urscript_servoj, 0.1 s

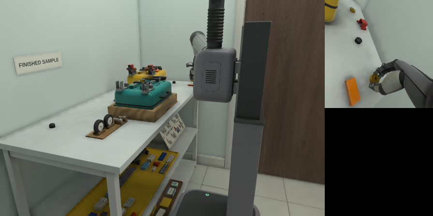R joints 131 50 -59 62 59 -28 -48, 304 -727 799, 0 0 -100, 51 -86 0, 17, tips 13 24 105, 20 55 106, 5 53 105, -9 36 47. Torso joints 638. Base. Camera -96 1015 1153, 33 -89 -31, -94 -34 -1
servoj([2.2873, 0.8665, -1.0337, 1.0764, 1.0249, -0.4900, -0.8389])
rq_move(200)
set_thumb([0.013, 0.024, 0.105])
set_index([0.020, 0.055, 0.106])
set_middle([0.005, 0.053, 0.105])
set_ring([-0.009, 0.036, 0.047])
set_torso([0.638])
set_base([0.000, 0.000, 0.0000])

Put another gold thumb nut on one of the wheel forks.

servoj([2.3045, 0.8501, -1.0589, 1.0845, 1.0197, -0.5071, -0.8288])
rq_move(247)
set_thumb([0.015, 0.037, 0.101])
set_index([0.019, 0.048, 0.104])
set_middle([0.005, 0.049, 0.103])
set_ring([-0.009, 0.035, 0.047])
